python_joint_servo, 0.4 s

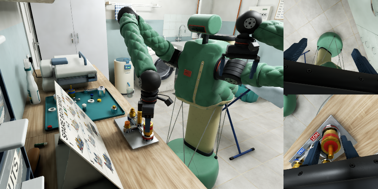R joints 125 3 -127 91 -50 61 115, 747 162 938, 0 0 -100, 76 65 0, 50. L joints 131 77 -90 136 -54 110 -85, 417 360 1157, -1 0 -100, 50 -86 0, 110. Torso joints 527. Base. Camera 1227 622 1384, -63 -66 -41, -73 68 2
right.servo_j([2.185, 0.049, -2.215, 1.588, -0.873, 1.068, 2.009])
right.gripper.move(0.050)
left.servo_j([2.282, 1.349, -1.566, 2.372, -0.935, 1.923, -1.476])
left.gripper.move(0.110)
torso.move(0.527)
base.move(0.000, 0.000, 0.000)

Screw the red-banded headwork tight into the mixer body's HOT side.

right.servo_j([2.081, 0.114, -2.076, 1.585, -1.029, 1.177, 1.234])
left.servo_j([2.282, 1.352, -1.566, 2.374, -0.936, 1.923, -1.477])
